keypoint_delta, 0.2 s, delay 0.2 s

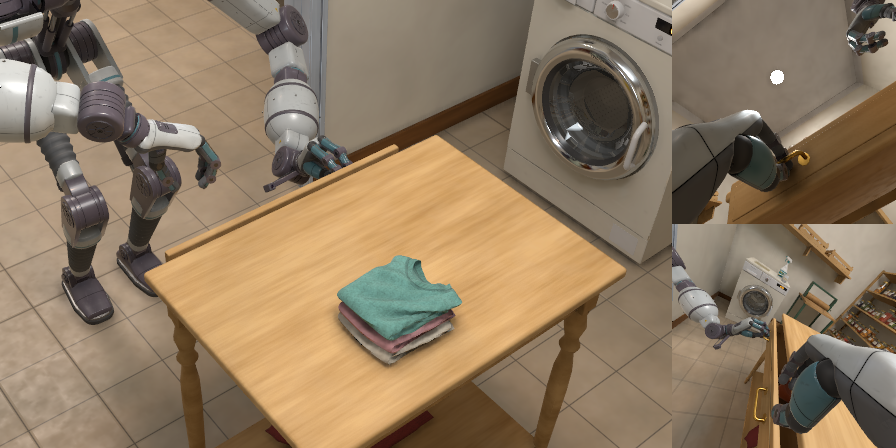R -257 1188 1462, 12 99 4, 93 -13 34, 35, tips 22 30 153, 30 85 154, 6 85 154. L 55 1348 1683, 62 -1 -79, 1 100 0, 0, tips 20 -57 151, 30 -65 153, 5 -60 152. Base. Camera 2073, 2 66 75, 100 -3 0

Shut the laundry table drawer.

R500500500495501498504500501t500500500i500500500m500500500 L520497474501500501501500501t507470484i498520491m502505497 B500500500
